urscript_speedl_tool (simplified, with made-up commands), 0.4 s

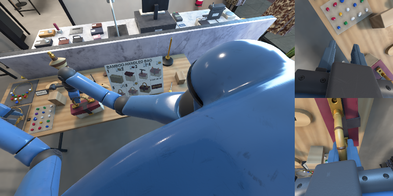R -455 622 330, -27 95 -13, 41 0 -91, 17. L -687 536 182, -30 93 21, 47 -5 88, 36. Base. Head -39 61. Camera 1658, 0 87 49, 100 0 0

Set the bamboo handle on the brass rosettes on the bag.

right: speedl(in_tool([0.004, -0.001, 0.011, 0.00, 0.00, 0.00]), a=5)
right: rq_move(254)
left: speedl(in_tool([0.000, 0.000, 0.000, 0.00, 0.00, 0.00]), a=5)
left: rq_move(158)
set_base([0.000, 0.000, 0.000])
set_head([0.00, 0.00])
